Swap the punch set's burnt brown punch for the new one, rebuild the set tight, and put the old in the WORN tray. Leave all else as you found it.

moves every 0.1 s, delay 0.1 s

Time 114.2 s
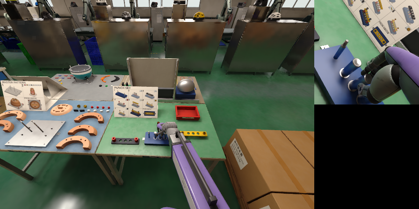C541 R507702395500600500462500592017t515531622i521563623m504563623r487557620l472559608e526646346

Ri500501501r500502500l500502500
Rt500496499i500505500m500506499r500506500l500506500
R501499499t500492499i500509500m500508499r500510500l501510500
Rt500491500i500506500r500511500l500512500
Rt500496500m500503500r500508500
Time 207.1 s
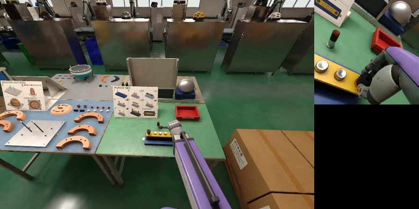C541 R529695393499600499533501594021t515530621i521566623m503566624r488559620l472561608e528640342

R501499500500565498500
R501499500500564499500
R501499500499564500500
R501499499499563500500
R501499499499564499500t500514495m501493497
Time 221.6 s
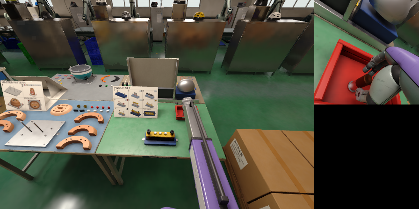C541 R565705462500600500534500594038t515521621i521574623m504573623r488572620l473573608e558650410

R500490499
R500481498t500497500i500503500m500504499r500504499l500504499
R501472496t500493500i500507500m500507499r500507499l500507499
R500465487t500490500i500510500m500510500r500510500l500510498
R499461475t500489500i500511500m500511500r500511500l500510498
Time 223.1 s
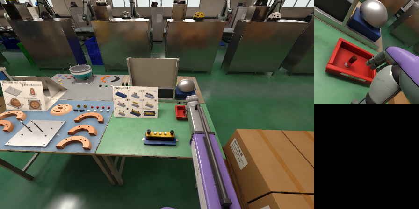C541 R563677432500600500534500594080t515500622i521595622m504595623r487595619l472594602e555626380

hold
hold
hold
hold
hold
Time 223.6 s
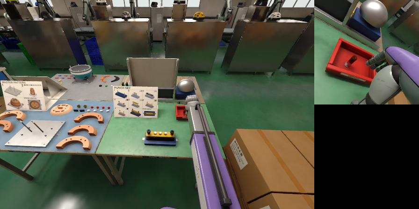C541 R563677432500600500534500594080t515500622i521595622m504595623r487595619l472594602e555626380

hold
hold
hold
hold
hold
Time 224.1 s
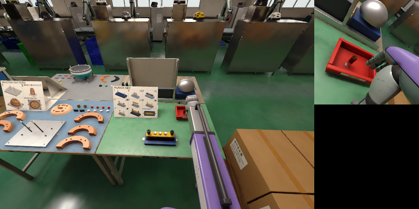C541 R563677432500600500534500594080t515500622i521595622m504595623r487595619l472594602e555626380

done
